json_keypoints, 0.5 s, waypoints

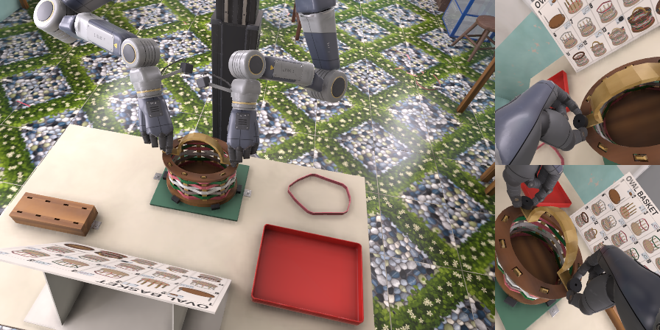R 415 -89 150, 0 -1 -100, 87 49 0, 8, tips 15 31 124, 16 64 125, 6 43 67, -10 40 60, -21 40 54. L 419 94 151, 0 -1 -100, -99 -15 0, 10, tips 12 -29 124, 15 -63 125, 7 -44 67, -10 -41 58, -21 -40 53. Base. Camera 977 170 813, -63 -5 -77, -16 98 7
{"right": {"points": [414.9, -88.4, 269.6, 402.6, -96.0, 149.7, 427.2, -82.2, 149.6], "thumb": [15.2, 30.6, 123.9], "index": [15.5, 64.1, 124.7], "middle": [6.3, 43.4, 66.7], "ring": [-9.8, 40.2, 59.6], "little": [-21.3, 40.0, 53.9]}, "left": {"points": [418.7, 94.6, 270.7, 404.1, 91.5, 150.7, 433.6, 95.9, 150.7], "thumb": [12.1, -28.8, 124.0], "index": [15.2, -63.0, 124.9], "middle": [6.6, -44.1, 66.6], "ring": [-9.7, -40.7, 58.4], "little": [-21.2, -39.9, 53.0]}, "base": [0.0, 0.0, 0.000]}

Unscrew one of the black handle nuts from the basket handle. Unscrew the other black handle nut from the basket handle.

{"right": {"points": [416.1, -89.3, 270.1, 410.4, -97.8, 150.1, 421.3, -81.1, 150.1], "thumb": [16.7, 47.1, 119.0], "index": [17.8, 49.0, 119.8], "middle": [6.3, 44.0, 62.9], "ring": [-9.9, 41.2, 57.2], "little": [-21.3, 41.0, 52.1]}, "left": {"points": [418.1, 94.0, 271.1, 410.7, 87.9, 151.1, 426.8, 99.8, 151.2], "thumb": [18.1, -45.2, 119.0], "index": [17.3, -49.0, 120.5], "middle": [6.6, -45.2, 63.2], "ring": [-9.7, -41.6, 56.4], "little": [-21.2, -41.0, 51.2]}}
